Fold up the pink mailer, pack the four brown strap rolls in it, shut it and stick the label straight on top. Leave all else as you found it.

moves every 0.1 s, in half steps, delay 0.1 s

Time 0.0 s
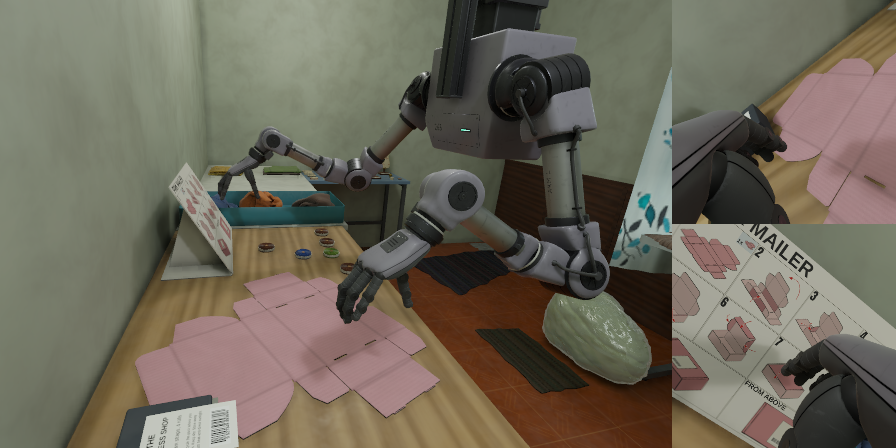C518 R418571544500600499404500474096t515488623i526605624m505606625r484606622l460602603e517549557 L520574383500600500596500527096t515512623i526395624m505394625r484394622l460398603e613563405

hold
R500494500 L500494500
R500484500e500484500 L500482500e500484500
R500472500e500470500 L500472500e501470502
R500472500e502470499 L500474500e502468504
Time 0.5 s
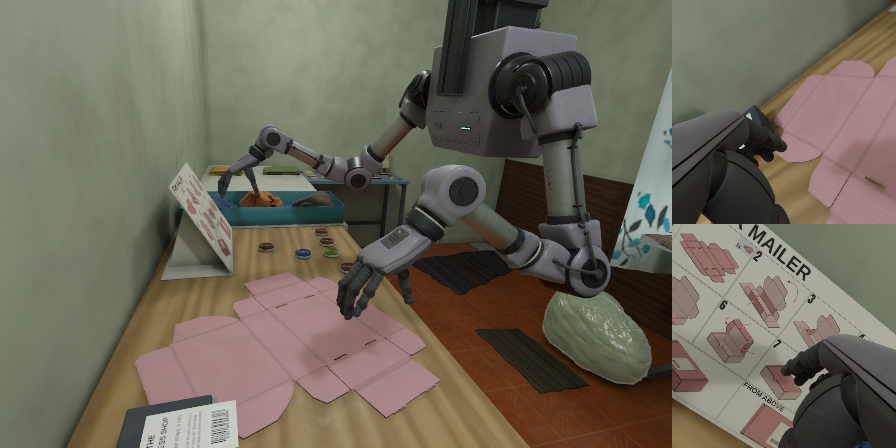C518 R418569544500600499404500474096t515488623i526605624m505606625r484606622l460602603e517548557 L520571383500600500596500527096t515512623i526395624m505394625r484394622l460398603e613562404

R500486500e500484500 L500486500e501482502
L500496500
hold
hold
hold
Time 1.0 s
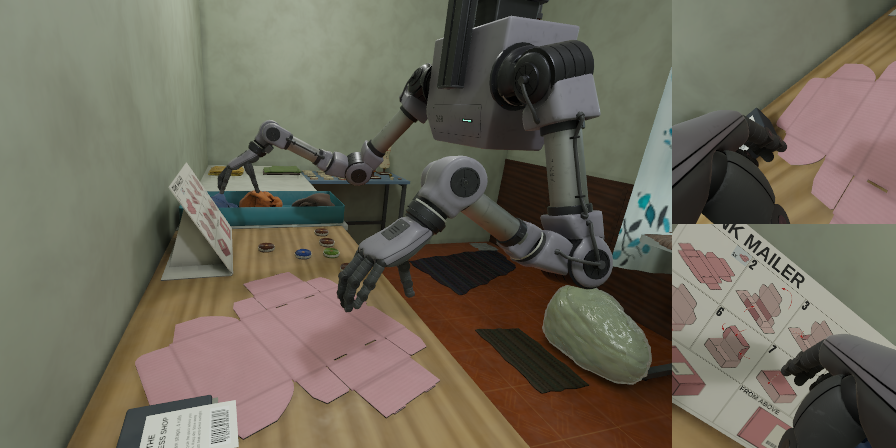C518 R418566544500600499404500474096t515488623i526605624m505606625r484606622l460602603e517544557 L520569383500600500596500527096t515512623i526395624m505394625r484394622l460398603e613558405

Lt502499500i500499499
Lt527482502i501494497m500494499r500498500
Lt554452492i502477488m500480496r499489496l499497498
Lt557424473i503470481m500466488r498475488l498492494
Lt526411455i503473480m500466484r497471483l496484487
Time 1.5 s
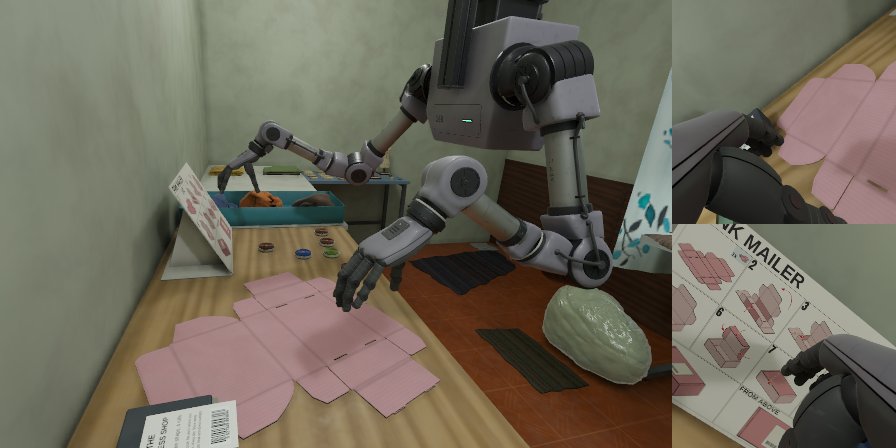C518 R418566544500600499404500474096t515488623i526605624m505606625r484606622l460602603e517544557 L520569383500600500596500527089t556484622i527380618m505381623r483387620l460397603e613558405

Lt490427458m500478485l496484486
Lm500489491r499490491l497487488
Lt488487493i500501500m500495495r499495495l499495494
Lt497504505i498518515m500513509r500502502l500498498
